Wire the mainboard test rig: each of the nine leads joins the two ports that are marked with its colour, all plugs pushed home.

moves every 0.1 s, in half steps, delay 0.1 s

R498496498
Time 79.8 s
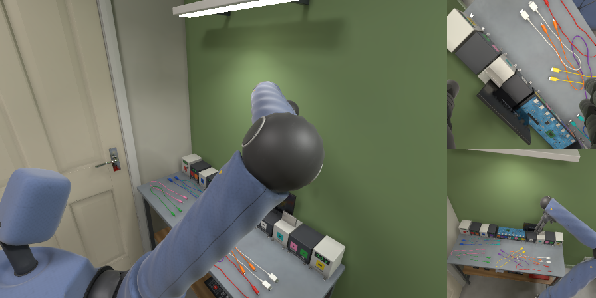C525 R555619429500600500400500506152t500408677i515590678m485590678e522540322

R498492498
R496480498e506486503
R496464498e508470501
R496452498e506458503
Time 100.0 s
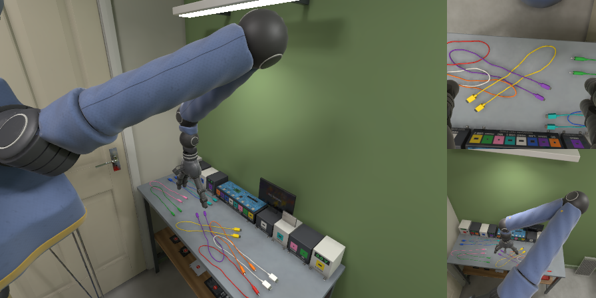C525 R468654452500600500435500576152t500408677i515590678m485590678e519500384

R448498555
R434498570
R423496581
R418496588
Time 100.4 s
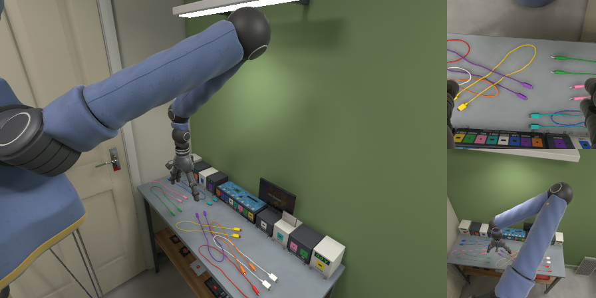C525 R456654465501600500435501576152t500408677i515590678m485590678e513496403

R414496590e450500613
R417498588e468528595
R427498579e497566568
R439498568e519594548
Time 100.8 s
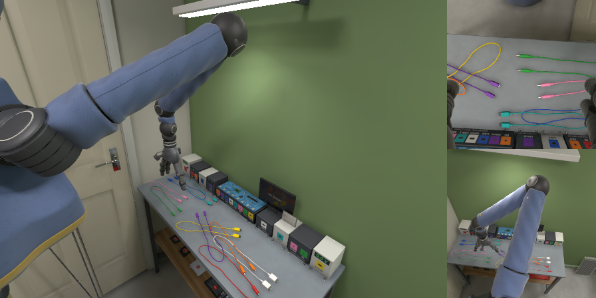C525 R438654484501600500435501576152t500408677i515590678m485590678e502495429

R448496559502498502500e522602538
R464496536e516570522
hold
R494496501
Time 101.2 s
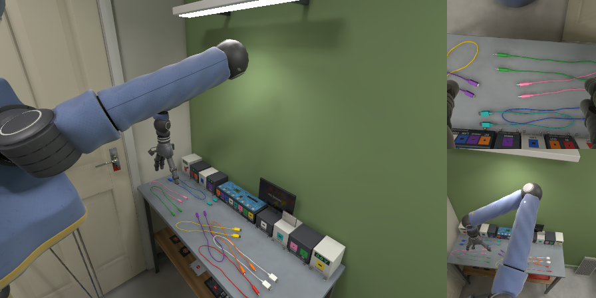C525 R430654495500600499434500575152t500408677i515590678m485590678e504513439

hold
hold
hold
hold
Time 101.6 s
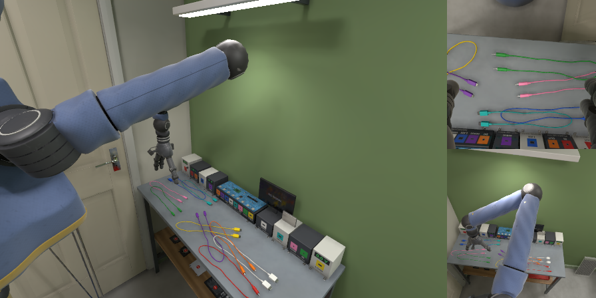C525 R429653495500600500434500575152t500408677i515590678m485590678e504513439

hold
R496498496
hold
R496498498
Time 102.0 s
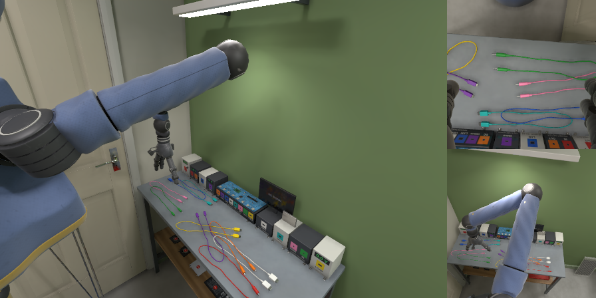C525 R429654494500600500434500575152t500408677i515590678m485590678e504513439

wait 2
B500500498
B501502488
B504505472
B506508456
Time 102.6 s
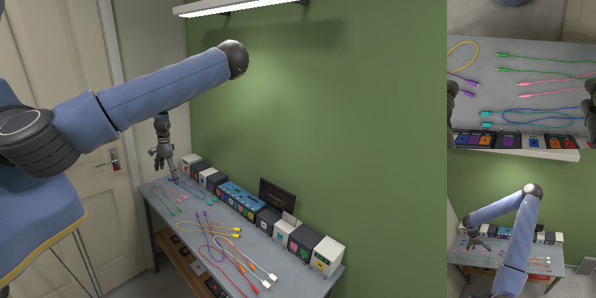C525 R431654493500600500435500576152t500408677i515590678m485590678e505513436

B507509444
B508509440
B507509444
B506508454
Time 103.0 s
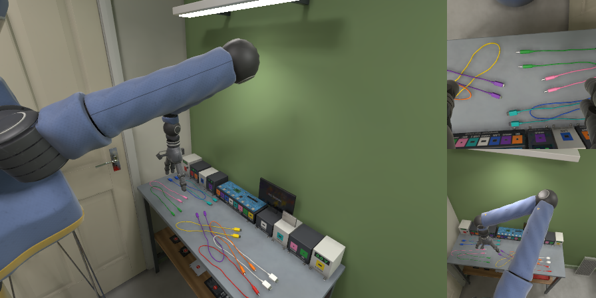C525 R446654481500600500448500585152t500408677i515590678m485590678e510513413

B504505469
B501502486
hold
hold
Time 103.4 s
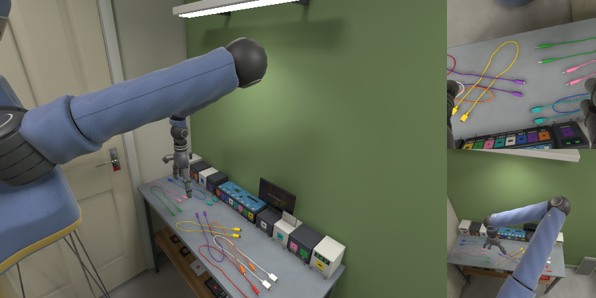C525 R454654472500600500456500590152t500408677i515590678m485590678e512513398

hold
hold
R498492500
R496480500e503488494
R496464500e503472494
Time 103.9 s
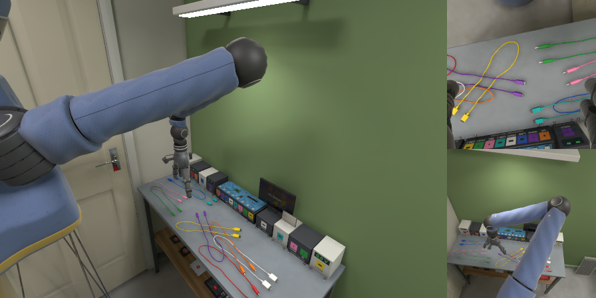C525 R454653472500600500456500590152t500408677i515590678m485590678e512513398

R496450500e503460494
R496448500e503456494
R498452500e502458496
R498454500e502460496
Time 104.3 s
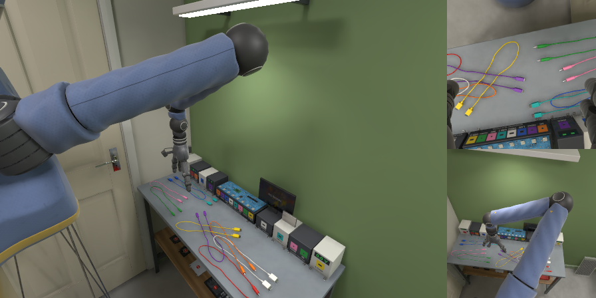C525 R454644472500600500456500590152t500408677i515590678m485590678e511504397

R498458500e502464496
R498458500e503464494
R496460500e502468496
R496470500e504474498
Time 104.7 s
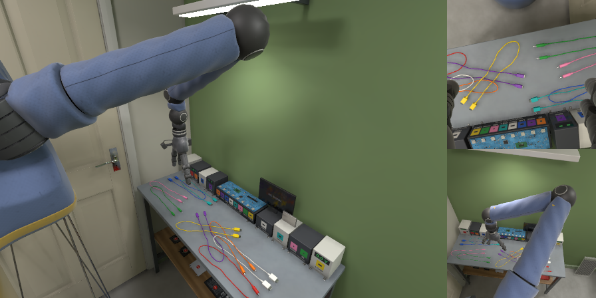C525 R454635472500600500456500590152t500408677i515590678m485590678e511495397

R496486500e506490501
hold
hold
hold
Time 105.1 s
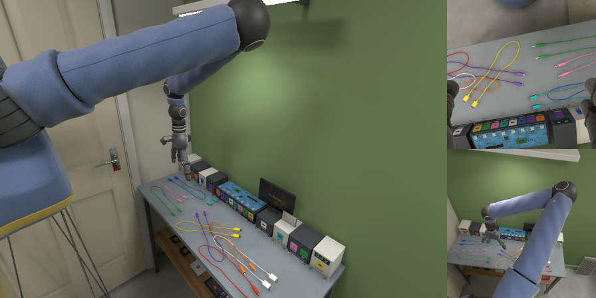C525 R454631472500600500456500590152t500408677i515590678m485590678e512491398

R496496500
hold
hold
R500496500
R504496498
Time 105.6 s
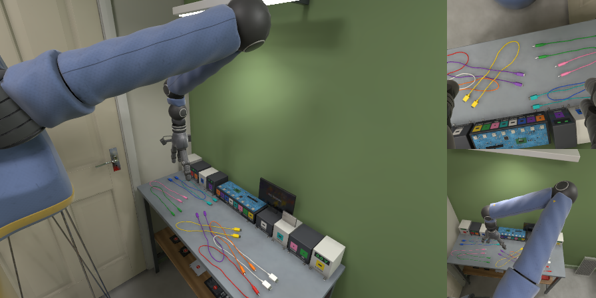C525 R454631472500600500456500590152t500408677i515590678m485590678e512491398

R509496495500500498500
R511494495
R515492493500500496500
R519492494
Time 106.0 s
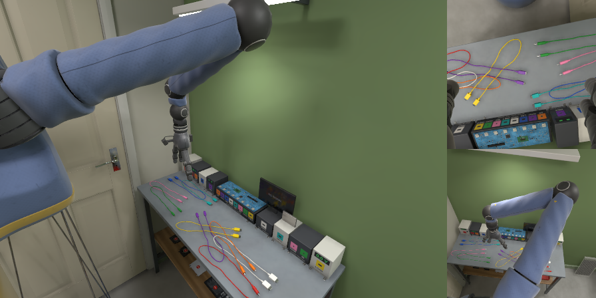C525 R456631471500600500456500590152t500408677i515590678m485590678e512490396

R521492492500500496500e502490482
R525490489500500496500e498486482
R528490487499500494500
R531490487
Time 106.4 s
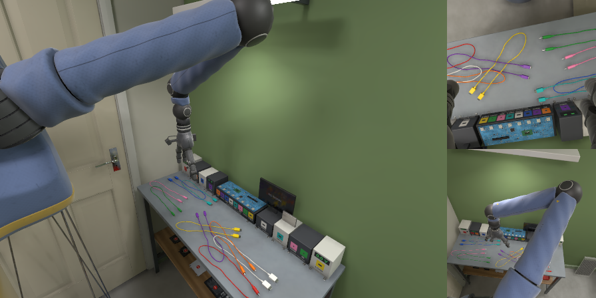C525 R462630469503600500456501590152t500408677i515590678m485590678e512487393

R534488485501500494500
R538488484501502494500
R540486482499502494500e501484470
R542484480499500492500e499480470
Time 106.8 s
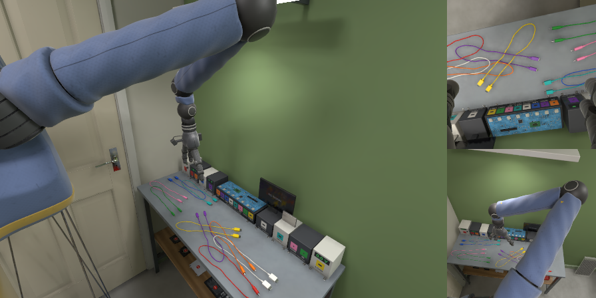C525 R470628466507600500456503590152t500408677i515590678m485590678e513485387

R542484478499500492500e499482468
R545482474499500492500e500484464
R549482473499500492500e500484460
R551482469499502492500e500484458
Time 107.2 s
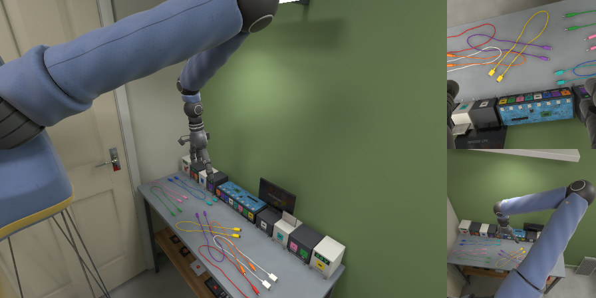C525 R481625461512599500457505590152t500408677i515590678m485590678e512480381

R550482467499502492500e501484456
R552480465499500492500e499484454
R552478465499500492500e497484453
R554478463499502492500e497486451
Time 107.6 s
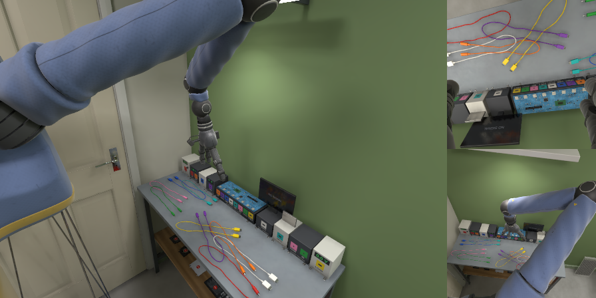C525 R493622454517599499458508590152t500408677i515590678m485590678e511476371

R555478457499502492500e495486451
R553478453497500492500e495488449
R553478453497500492500e495490447
R553478451497502492500e496492445
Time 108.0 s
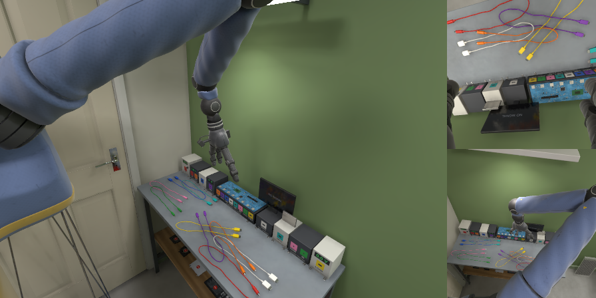C525 R506617445522598498459511590152t500408677i515590678m485590678e510472360

R552478447497502492500e496492441
R550478445497502494500e494492443
R550480443497502494500e492494441
R548482441497500494500e490496441
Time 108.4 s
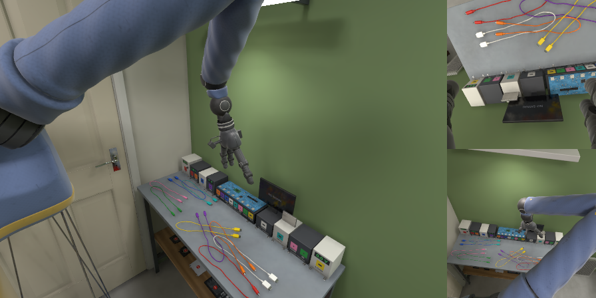C525 R518613433526596497460514591152t500408677i515590678m485590678e508470347

R544482440497500494500e490500439
R541482438497502494500e490502441
R537486437e490504441
R535488437496502496500e490506441
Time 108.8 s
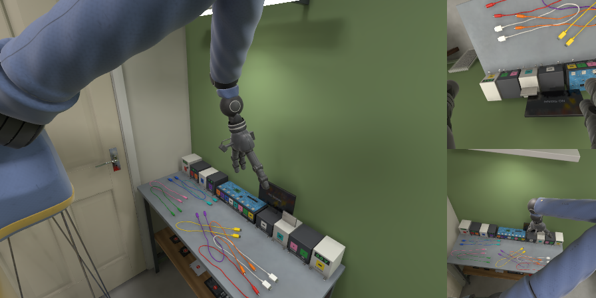C525 R529610420530595495461517590152t500408677i515590678m485590678e506469333

R531488437e488506442
R527490436496502498500e488510442
R523492438496504500500e490512445
R519494438e487514446
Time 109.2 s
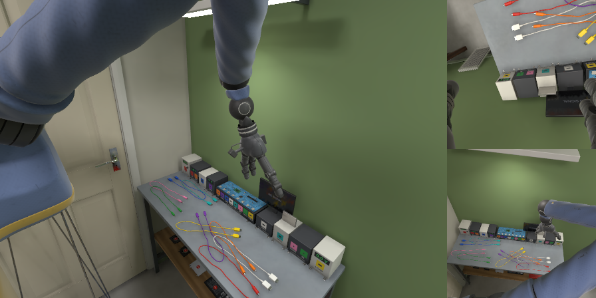C525 R537608406531595493462519591152t500408677i515590678m485590678e503470320

R516494439498504500500e485512446
R512496441498504502500e487516448
R508498443498506502500e487514452
R506500446498506504500
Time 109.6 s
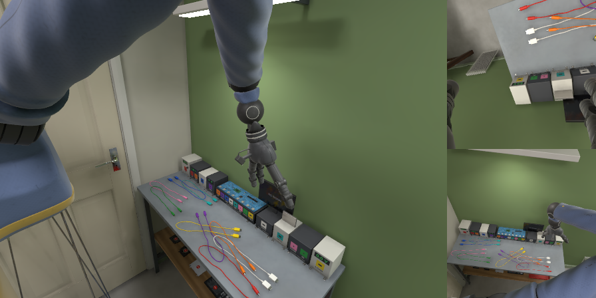C525 R541608392530595491464520591152t500408677i515590678m485590678e499472307

R501502448498504504500
R499502450500504504500e487522452
R499504450500506504500
R497506453500506504500
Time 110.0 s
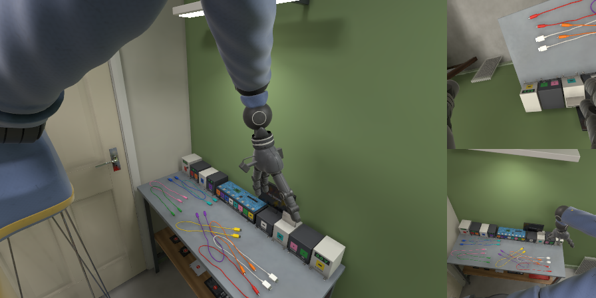C525 R542609381526596490467519593152t500408677i515590678m485590678e496476296

R494510457500504504500
R496510459500502504500
R496510461502504504500
R494512463502504504500e488534461
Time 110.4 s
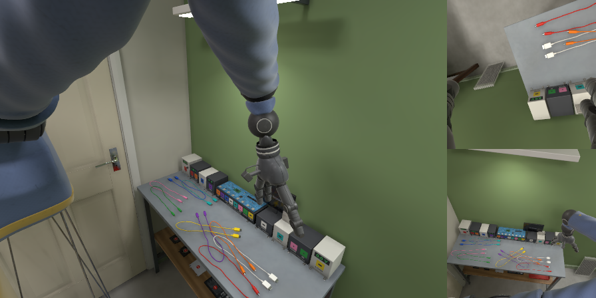C525 R542611371523597490469517594152t500408677i515590678m485590678e493480287

R492514465502502504500e490536463
R493516469502502504500e492536465
R495516473e493538469
R492518477502502502500e495540473
